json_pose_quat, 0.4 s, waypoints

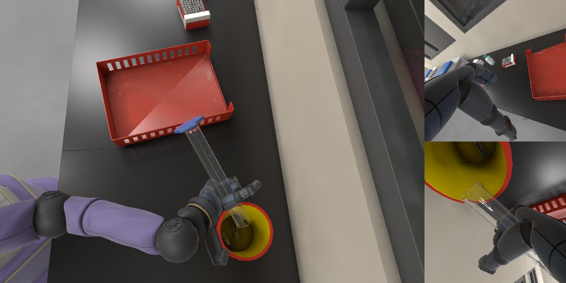R 610 -594 190, 94 -32 9, 22 42 -88, 3, tips 17 3 106, 26 21 66, 7 21 66. L 548 -6 362, 0 0 -100, -100 0 0, 83, tips 17 11 104, 26 -92 107, 7 -92 107. Camera 429 -587 779, 31 17 -93, 65 -76 8
{"right": {"position": [0.610, -0.594, 0.190], "rotation": [0.564, -0.250, 0.628, -0.475], "gripper": 0.003, "thumb": [0.017, 0.003, 0.106], "index": [0.026, 0.021, 0.066], "middle": [0.007, 0.021, 0.066]}, "left": {"position": [0.548, -0.006, 0.362], "rotation": [0.000, 0.708, -0.706, -0.002], "gripper": 0.083, "thumb": [0.017, 0.011, 0.104], "index": [0.026, -0.092, 0.107], "middle": [0.007, -0.092, 0.107]}}

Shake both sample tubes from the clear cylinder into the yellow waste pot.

{"right": {"position": [0.609, -0.599, 0.188], "rotation": [0.563, -0.249, 0.629, -0.474], "gripper": 0.000, "thumb": [0.017, 0.004, 0.106], "index": [0.026, 0.023, 0.070], "middle": [0.007, 0.018, 0.060]}, "left": {"position": [0.548, -0.005, 0.362], "rotation": [0.000, 0.708, -0.707, -0.002]}}
